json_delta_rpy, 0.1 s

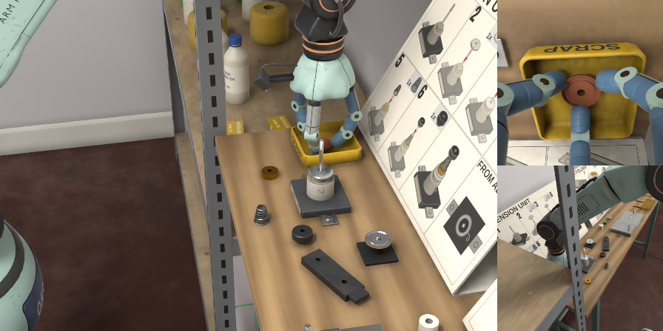R 489 79 20, 1 0 -100, 50 86 0, 29, tips 0 -22 147, 20 12 147, -19 11 146. Camera 222 -965 703, 12 82 -56, 99 -16 -3

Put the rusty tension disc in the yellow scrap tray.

{"arm": {"grip": 0.10, "thumb": {"thumb_x": 0.0, "thumb_y": -2.8, "thumb_z": 0.9}, "index": {"index_x": 3.3, "index_y": 2.9, "index_z": 1.3}, "middle": {"middle_x": -2.0, "middle_y": 1.4, "middle_z": 0.7}}}
